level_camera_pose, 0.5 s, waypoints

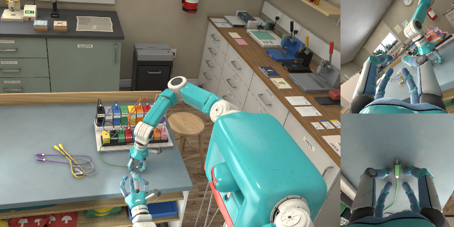R -23 1109 1163, -10 99 4, -65 -4 -76, 37, tips 0 -25 123, 25 0 123, 0 25 123, -25 0 123. L -29 940 921, -29 -25 92, 95 -1 30, 30, tips 0 22 123, 22 0 123, 0 -22 123, -22 0 123. Base. Camera 1123, 7 56 82, 99 -12 0
R494777541490599504435496424037t500500500i500500500m500500500r500500500 L493735480471475592595499530030t500500500i500500500m500500500r500500500 B500500500

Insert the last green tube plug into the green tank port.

R494777541490599504434496425008t500514497i486500497m500484496r517500496
